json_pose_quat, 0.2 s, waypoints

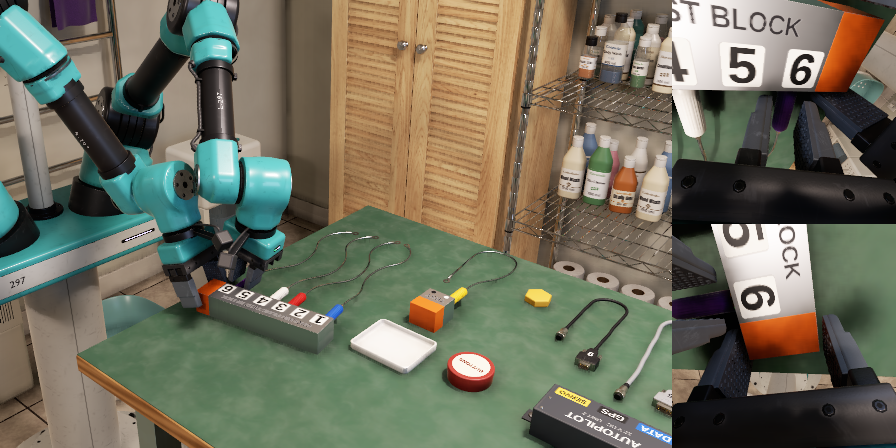R 584 -34 27, 33 7 -94, 21 -98 0, 63. L 620 28 45, -24 -4 -97, -95 -20 24, 23. Camera 1470 -717 694, -59 68 -44, 75 66 2
{"right": {"position": [0.584, -0.034, 0.027], "rotation": [0.018, -0.980, -0.102, -0.171], "gripper": 0.063}, "left": {"position": [0.620, 0.028, 0.045], "rotation": [0.093, 0.770, -0.627, -0.079], "gripper": 0.023}}

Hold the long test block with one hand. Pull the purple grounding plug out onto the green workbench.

{"right": {"position": [0.586, -0.034, 0.021], "gripper": 0.024}, "left": {"position": [0.617, 0.028, 0.033], "rotation": [0.093, 0.770, -0.627, -0.078]}}
